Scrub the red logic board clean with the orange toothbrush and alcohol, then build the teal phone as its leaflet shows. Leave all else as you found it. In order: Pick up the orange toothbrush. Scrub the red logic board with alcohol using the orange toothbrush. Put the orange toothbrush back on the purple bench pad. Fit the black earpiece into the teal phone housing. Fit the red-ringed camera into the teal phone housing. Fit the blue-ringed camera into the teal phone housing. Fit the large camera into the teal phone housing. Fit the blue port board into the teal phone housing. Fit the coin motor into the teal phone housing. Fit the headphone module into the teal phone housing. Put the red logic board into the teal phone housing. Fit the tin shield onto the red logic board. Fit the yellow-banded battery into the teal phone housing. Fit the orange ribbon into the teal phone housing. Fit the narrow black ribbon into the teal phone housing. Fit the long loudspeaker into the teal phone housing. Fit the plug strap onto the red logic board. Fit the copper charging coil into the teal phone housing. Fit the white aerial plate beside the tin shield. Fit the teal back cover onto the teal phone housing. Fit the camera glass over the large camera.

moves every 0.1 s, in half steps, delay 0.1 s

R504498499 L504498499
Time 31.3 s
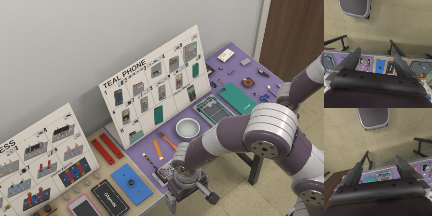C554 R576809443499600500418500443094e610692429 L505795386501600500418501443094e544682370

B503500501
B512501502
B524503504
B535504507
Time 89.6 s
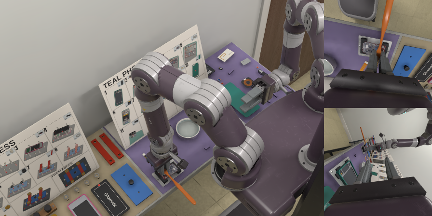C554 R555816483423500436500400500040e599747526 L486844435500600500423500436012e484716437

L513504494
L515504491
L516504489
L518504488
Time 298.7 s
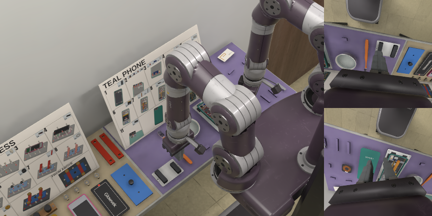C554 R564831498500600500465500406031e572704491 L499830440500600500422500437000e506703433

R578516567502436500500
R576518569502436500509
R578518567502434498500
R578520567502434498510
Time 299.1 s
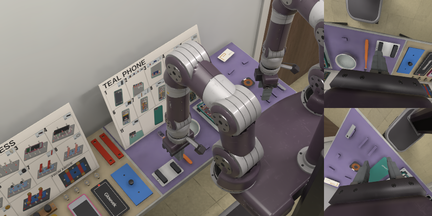C554 R581834513499600500514500401050e587708503 L499830440500600500422500437000e506703433

R573524566502434500500
R568526559504440499500e554526561
R545532534504462499500
R519534515502486500500
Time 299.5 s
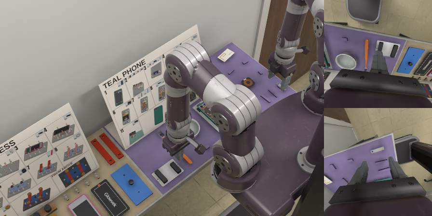C554 R597839528500600500558500418060e599712517 L500830440500600500422500437000e506703433

R505520505
hold
R500496500
hold
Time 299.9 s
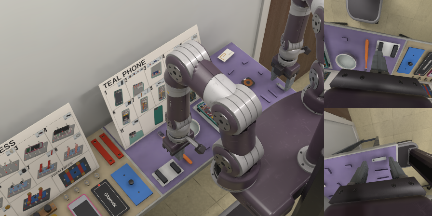C554 R599844530500600500563500422060e601717520 L500830440500600500422500437000e506703433

R500498500500500500500
hold
hold
hold
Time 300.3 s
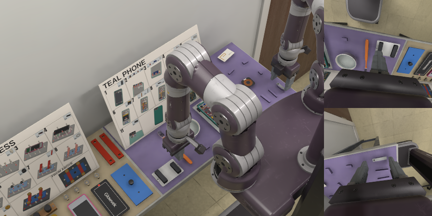C554 R599844530500600501563500422060e601717520 L500830440500600500422500437000e506703433

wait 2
R506504497500498500492
R511508494500496500500
R509512494
R504514497
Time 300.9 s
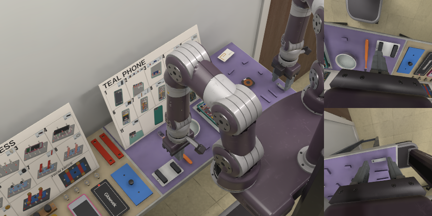C554 R600845530500600500564500423052e601718520 L499830440500600500422500437000e506703433

R502516498
R500512500
R500506498
Re498500523
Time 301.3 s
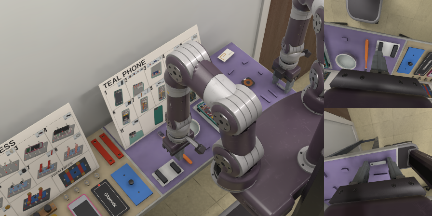C554 R601848530500600500564500423052e602722520 L500830440500600500422500437000e506703433

Re498498525
R502498498e498498525
Re498498525
Re498498525
Re498498525
Re498498525
Re501498514 Le502500500
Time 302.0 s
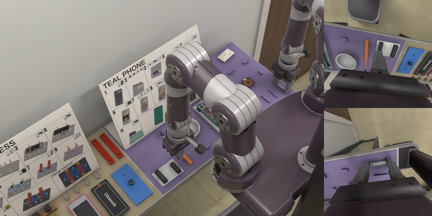C554 R600849530500600500564500423052e602722520 L500830440500600500422500437000e506703433

hold
R502498498500500500496
hold
R500498498500500500496
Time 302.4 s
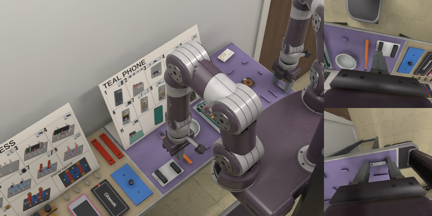C554 R601849530500600500564500423048e602722521 L500830440500600500422500437000e506703433

R500498498500500500496
R500498498500500500496
R500498500500500500496
hold
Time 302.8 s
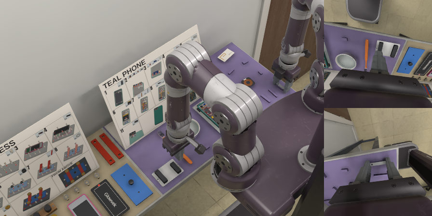C554 R601849530500600500564500423044e602722521 L499830440500600500422500437000e506703433

R502498498500500500496
hold
hold
hold
hold
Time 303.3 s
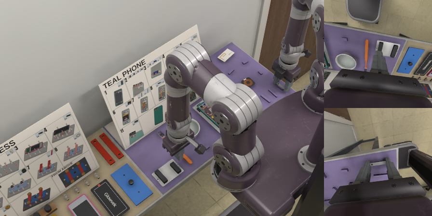C554 R601849530500600500564500423044e602722522 L500830440500600500422500437000e506703433

R500490498
R499470496
R484460489502510500500
R446472473500536500500
